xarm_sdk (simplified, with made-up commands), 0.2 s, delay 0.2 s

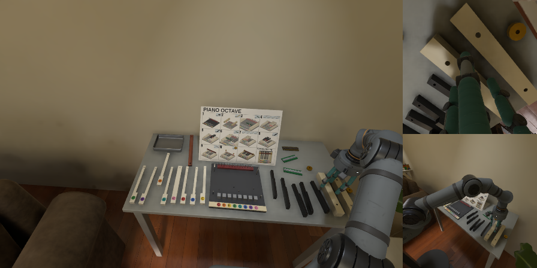R 555 -394 43, 0 0 -100, 1 -100 0, 56. Base. Camera 23 175 800, 74 6 -67, 8 -100 0
arm.set_servo_cartesian([555.4, -393.9, 42.8, -179.8, 0.1, 0.6])
arm.set_gripper_position(369)
base.move(0.0, 0.0, 0.0)

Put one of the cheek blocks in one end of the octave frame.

arm.set_servo_cartesian([555.6, -394.1, 32.4, -179.8, 0.1, 1.1])
base.move(-0.2, 0.0, 0.0)
